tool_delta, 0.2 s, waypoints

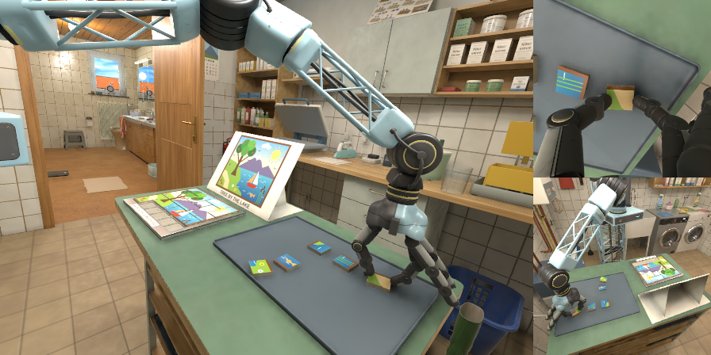R 294 329 484, 0 100 0, 86 0 -52, 33, tips 0 -29 176, 30 125 157, 0 28 178, -30 124 157. Base. Camera 363, 2 26 97, 100 -8 0

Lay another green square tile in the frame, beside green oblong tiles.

R500500501500500500487t500508500i500500500m500492500r500499501 B500500500
